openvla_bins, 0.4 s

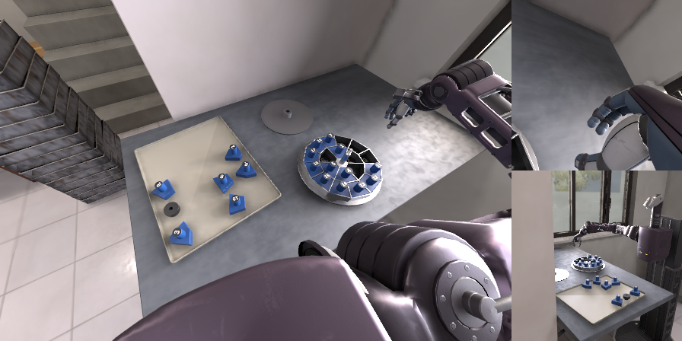R 422 -157 534, 0 54 84, 36 -79 50, 30, tips 13 17 105, 20 60 105, 6 61 105, -8 33 55, -18 33 50. Base. Head -20 57. Camera 513, 0 -54 -84

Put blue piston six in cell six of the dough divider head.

101 133 125 128 117 111 98 128 128 128 128 128 128 128 128 128 128 128 128 128 128 128 128 128 128 128 128
